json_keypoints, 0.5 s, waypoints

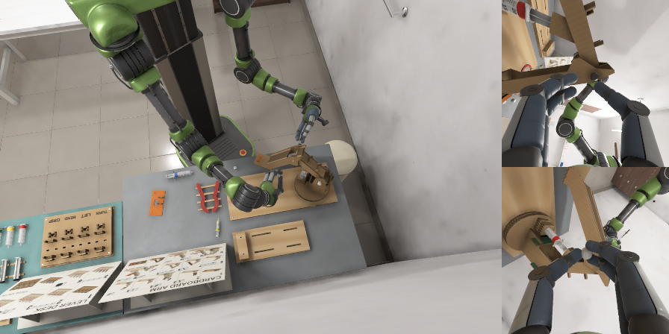R 615 -13 1028, -35 80 -48, -78 4 63, 4, tips 0 -12 145, 12 9 146, -12 9 146. L 553 168 1051, 48 -88 0, 23 12 97, 24, tips 0 22 145, 12 -20 146, -12 -20 146. Base. Camera 853 -328 2096, -29 22 -93, 63 78 -1
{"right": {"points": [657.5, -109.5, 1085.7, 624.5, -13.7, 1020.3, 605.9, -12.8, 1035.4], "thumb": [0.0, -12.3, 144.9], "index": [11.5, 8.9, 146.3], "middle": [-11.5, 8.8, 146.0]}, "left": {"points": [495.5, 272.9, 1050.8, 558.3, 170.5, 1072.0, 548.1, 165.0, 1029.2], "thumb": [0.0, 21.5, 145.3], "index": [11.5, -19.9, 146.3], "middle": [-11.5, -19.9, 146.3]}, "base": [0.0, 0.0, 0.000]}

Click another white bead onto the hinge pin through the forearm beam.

{"right": {"points": [699.4, -86.9, 1068.7, 648.5, 22.0, 1061.2, 636.0, 15.3, 1075.3], "thumb": [0.0, -5.1, 142.3], "index": [11.5, 2.6, 143.8], "middle": [-11.5, 2.2, 143.3]}, "left": {"points": [495.2, 273.1, 1050.9, 557.9, 170.6, 1072.0, 547.8, 165.1, 1029.4], "thumb": [0.0, 21.2, 144.5], "index": [11.5, -20.1, 146.2], "middle": [-11.5, -20.1, 146.2]}, "base": [0.0, -0.2, 0.000]}
